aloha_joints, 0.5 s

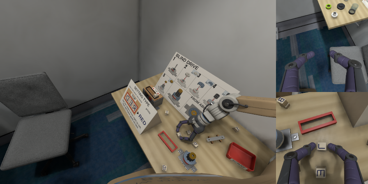R joints 38 61 -79 84 -42 14 105, 285 -318 26, 2 56 -83, 100 -4 0, 29, tips 0 -24 146, 0 22 146. L joints 32 43 1 65 25 -90 132, 389 743 246, -1 61 -79, 100 1 -1, 37, tips 0 27 146, 0 -27 146. Torso joints 628. Base. Head -15 49. Camera 91 -20 694, 63 -17 -76, -26 -97 0
[0.564, 0.757, 0.017, 1.136, 0.444, -1.578, 2.309, 0.29, 0.000, 0.027, 0.146, 0.000, -0.027, 0.146, 0.663, 1.072, -1.380, 1.466, -0.725, 0.252, 1.838, 0.23, 0.000, -0.024, 0.146, 0.000, 0.022, 0.146, 0.628, 0.000, 0.000, 0.000, -0.261, 0.856]

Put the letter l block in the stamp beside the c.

[0.564, 0.757, 0.017, 1.136, 0.444, -1.578, 2.309, 0.29, 0.000, 0.026, 0.146, 0.000, -0.026, 0.146, 0.659, 1.069, -1.381, 1.459, -0.721, 0.252, 1.835, 0.19, 0.000, -0.021, 0.146, 0.000, 0.020, 0.147, 0.628, 0.000, 0.000, 0.001, -0.261, 0.856]
